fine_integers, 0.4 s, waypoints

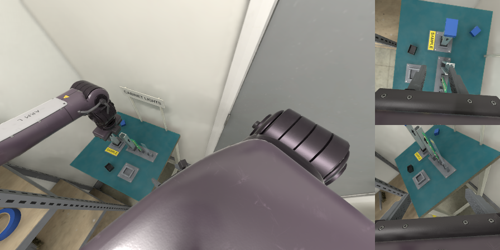R 283 -69 183, 75 20 -63, -1 -95 -32, 110. L 574 30 243, 29 17 -94, 51 -86 0, 43. Base. Head -39 56. Camera 110 -48 794, 42 -35 -84, -63 -77 0
28297,-6865,18255,-25909,2095,-11719,11000,57351,2984,24275,-29020,-7882,-5080,4339,0,0,0,-6855,9852

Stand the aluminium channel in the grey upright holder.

28283,-6758,18265,-25924,2091,-11724,11000,57329,3099,24279,-29035,-7883,-5080,4339,257,-79,-195,-6855,9853
